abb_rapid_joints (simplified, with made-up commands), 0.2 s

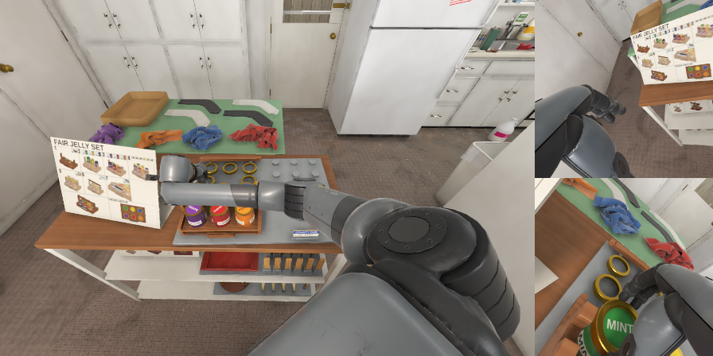R joints 48 24 -55 75 15 -87 90, 676 -119 122, -1 -1 -100, 80 -60 0, 69, tips 16 4 124, 27 89 125, 6 90 125, -14 43 56. L joints -3 65 43 133 77 -103 25, 416 421 444, 0 0 -100, -100 0 0, 96, tips 17 13 122, 29 -106 123, 6 -107 125, -18 -107 121. Torso joints 737. Base. Head -35 46. Camera 116 -45 693, 57 -40 -72, -57 -82 0
T_ROB_R: MoveAbsJ [47.6,24.2,-54.6,75.3,15.3,-86.7,89.7], v10, fine, tool0;
T_ROB_R: g_MoveTo 69.3;
T_ROB_R: Set_thumb [16.5,3.8,123.6];
T_ROB_R: Set_index [27.5,89.4,124.8];
T_ROB_R: Set_middle [5.6,89.9,124.8];
T_ROB_R: Set_ring [-13.5,42.6,56.1];
T_ROB_L: MoveAbsJ [-2.6,65.2,43.2,133.3,77.1,-103.2,24.6], v10, fine, tool0;
T_ROB_L: g_MoveTo 96.0;
T_ROB_L: Set_thumb [16.8,12.6,122.0];
T_ROB_L: Set_index [29.1,-106.0,123.5];
T_ROB_L: Set_middle [5.6,-106.9,124.6];
T_ROB_L: Set_ring [-18.0,-107.0,121.0];
Set_torso [737.2];
Set_base [0.0,0.0,0.0];
Set_head [-34.7,46.1];

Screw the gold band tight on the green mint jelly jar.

T_ROB_R: MoveAbsJ [45.6,32.6,-56.1,83.5,21.1,-72.8,72.7], v200, fine, tool0;
T_ROB_R: g_MoveTo 70.4;
T_ROB_R: Set_thumb [16.5,3.7,123.6];
T_ROB_R: Set_index [27.3,89.5,124.8];
T_ROB_R: Set_middle [5.6,90.2,124.8];
T_ROB_R: Set_ring [-13.6,41.7,58.1];
T_ROB_L: MoveAbsJ [-2.6,65.2,43.1,133.1,77.1,-103.2,24.5], v10, fine, tool0;
Set_base [0.1,0.0,0.0];
Set_head [-34.7,46.0];
